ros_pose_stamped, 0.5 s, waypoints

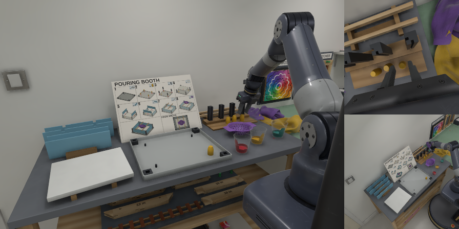R 640 -207 65, 34 0 -94, -1 -100 0, 36. Base. Camera -234 516 443, 89 -31 -34, -35 -94 -4
pose: {position: {x: 0.6397, y: -0.2066, z: 0.0647}, orientation: {x: -0.985, y: 0.004, z: -0.171, w: 0.000}}
gripper: {position: 0.0358}
base: {forward: 0.0000, left: 0.0000, turn_left: 0.000}

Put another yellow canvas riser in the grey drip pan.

pose: {position: {x: 0.6408, y: -0.2066, z: 0.0629}, orientation: {x: -0.985, y: 0.005, z: -0.173, w: -0.001}}
